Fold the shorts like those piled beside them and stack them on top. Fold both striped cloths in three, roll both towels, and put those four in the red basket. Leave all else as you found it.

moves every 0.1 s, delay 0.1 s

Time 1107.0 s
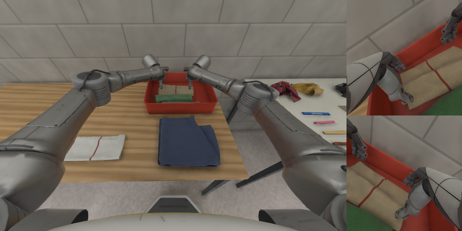C549 R527625437486599503498497600079t511503634i525599636m507597635r489597631e576573330 L479625437513599502496503400078t511496634i525403635m506403635r489402631e428564333 E500549

R491470486501500500500t502510500i500490500m500489500r500489500 L498469485501500499500t502490500i500511500m500511500r500511500
R492471487501500500500t502510500i500490500m500489500r500489500 L498470486501500499500t502489500i500511500m500511500r500511500
R492473485t502509500i500490500m500489500r500495500e507487501 L498472485501500500500t502490500i500511500m500511500r500511500
R495478477t502510500i500494500m500495500r499495500 L499479477t501491500i500505500m500505500r500505500e481486496
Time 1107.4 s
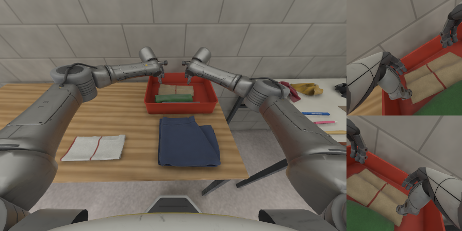C549 R524613432486599505499495600054t513515634i525586636m507584635r489583631e582570330 L478613432514599504496505400051t513484634i525417635m506416635r489416631e418558332 E500549

R498485468t500503500i500495500m500496500r499496500 L500486468t500498500i500504500m500504500r500503500
R500490463t500503500i500496500 L499490462t500498500
R500490463 L500489462t500499500i500503500
R499491462498500500500t501509498i499493498m500497499e520498491 L499491462498500500500t500491499i500506499m500503499r500501500
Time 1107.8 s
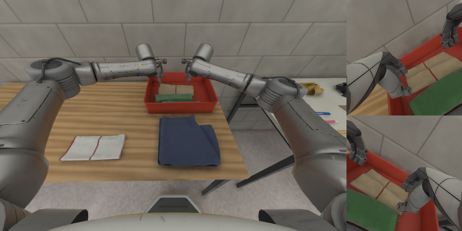C549 R523606420486599506499494600042t514521634i525579636m507578635r488579631e591567328 L478606420513599505496506400041t514478634i525422635m506422635r489421631e407552329 E500549

R500491463t500502500i500499500m499500500e518496492 L499492463t500499500i500499500m501500500
R500491463i500501500m500501500 L500491463i500498500m500499500
R500493462 L500492462
R499496459 L500496459
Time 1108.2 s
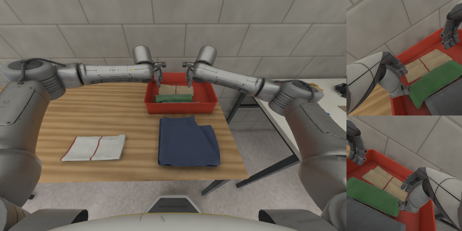C549 R522604405486599505499495600038t514524634i525578636m506578635r488579631e600567324 L478604405513599504497505400038t514476634i525423635m507422635r489421631e398550325 E500549

R500500456 L500501456e482499491
R499503453 L500504454e483500491
R499504453 L500504453e484500491
R499505454 L499505453
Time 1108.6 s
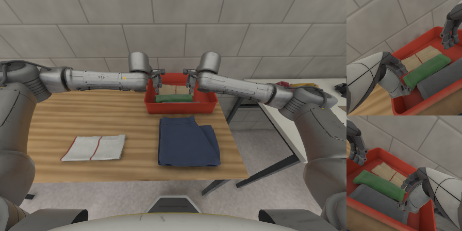C549 R522603387486599505499495600039t514523634i525578636m507578635r488579631e608569319 L478604387514599504497505400039t514477634i525422635m506422635r489421631e390549321 E500549

R499504454e512503491 L499504454
R500504454 L500505454
R500504453 L500505453
R500505454 L500505453
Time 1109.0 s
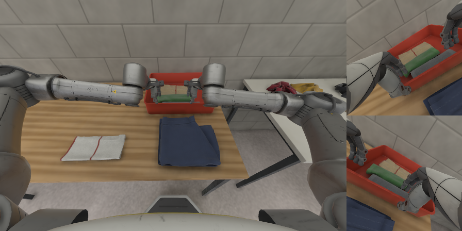C549 R522605369486599505499495600039t514523634i525578636m507579635r488579631e614571315 L477605369514599504497505400039t514477634i525422635m506422635r489421631e384551317 E500549

R499504455 L500504455e493504494
R499504463 L500503464e497501498
R499502473 L500503473
R500503478 L500503478498501500500
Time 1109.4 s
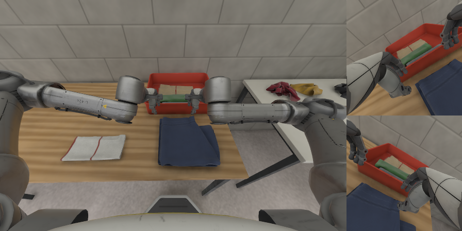C549 R522607353486599505499495600039t514523634i525578636m507579635r488579631e617574312 L477607353514599504497505400039t514477634i525422635m506422635r489421631e381552315 E500549

R499501479e498515496 L501501479499501500500e500538496
R499501483e495521495 L500501484e500556495
Re496515497 L499502491e501540496
R500500498 Le500514498
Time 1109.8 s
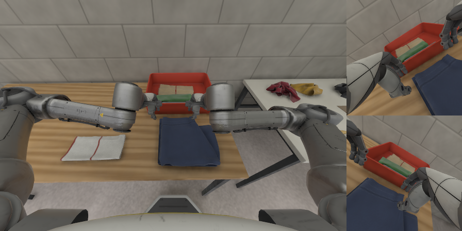C549 R522607346486599504499496600039t514523634i525578636m507579635r488579631e616580311 L477607346514599503496504400039t514477634i525422635m506422635r489421631e380565313 E500549

hold
hold
L500499499
L500499500
R500500500 L501499501
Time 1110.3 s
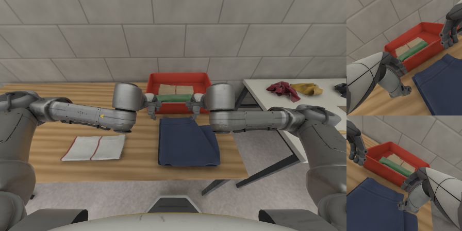C549 R522608346486599504499496600039t514523634i525578636m507579635r488579631e615581310 L477608345514599503496504400039t514477634i525422635m506422635r489421631e380568312 E500549

hold
hold
L500500499
hold
B500501500
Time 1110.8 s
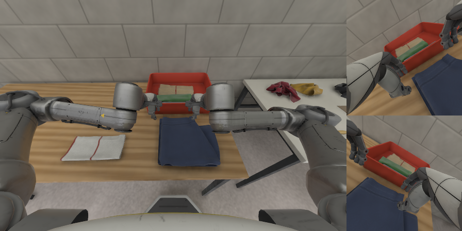C549 R522608346486599504499496600039t514523634i525578636m507579635r488579631e615581310 L477608346514599503496504400039t514477634i525422635m506422635r489421631e381568313 E500549

B498505500
B496514500
B493524499
B491533499
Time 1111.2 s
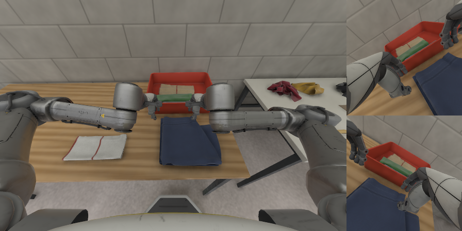C549 R522608346486599504499496600039t514523634i525578636m507579635r488579631e615581310 L477608346513599503496503400039t514477634i525422635m506422635r489421631e380568312 E500549

B488542500
B485550500
B483556499
B482561499
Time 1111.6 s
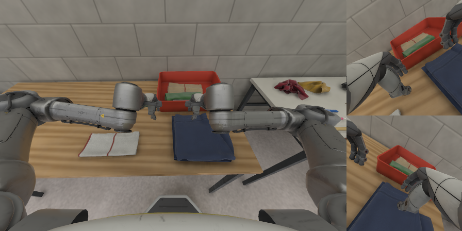C549 R522608346486599504499496600039t514523634i525578636m507579635r488579631e618581311 L477608346513599503496504400039t514477634i525422635m506422635r489421631e383568313 E500549

B481565499
B480568499
B480570499
B480570499
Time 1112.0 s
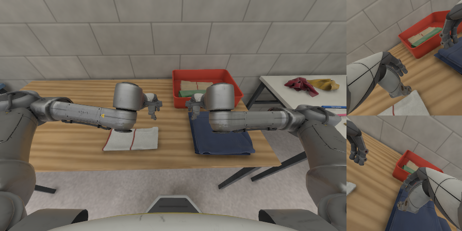C549 R522608346486599504499496600039t514523634i525578636m507579635r488579631e619581311 L477608346513599503496504400039t514477634i525422635m506422635r489421631e384568313 E500549

B481567499
B481564499
B482560499
B484555499
